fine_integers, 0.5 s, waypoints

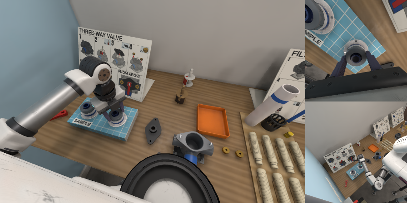R 472 253 898, 0 0 -100, 85 -53 0, 56. Base. Camera 243 21 1333, 60 18 -78, 28 -96 0
47236,25293,89796,27407,15286,23,5551,0,0,0

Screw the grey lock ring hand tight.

47244,25291,89798,27482,15149,23,7051,6,1,-2
